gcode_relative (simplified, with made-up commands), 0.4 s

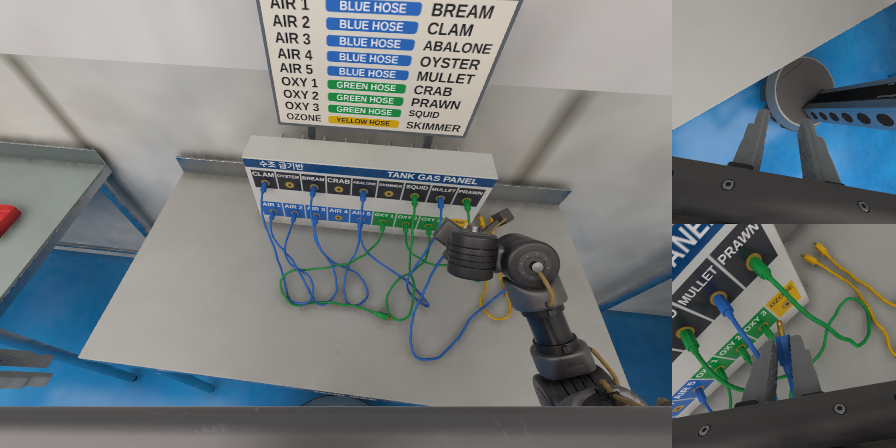R 510 -281 200, 64 -27 -72, -57 -80 -21, 14. L 221 490 235, 9 -54 -84, -75 -59 30, 30. Base. Head 0 54. Camera 124 -1 790, 58 0 -81, 0 -100 0

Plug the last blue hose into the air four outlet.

T1 G91 G1 X3.6 Y23.1 Z1.2 A0.0 B0.7 C2.3 S0.0
M100 (base) 0.0 0.0 -0.1
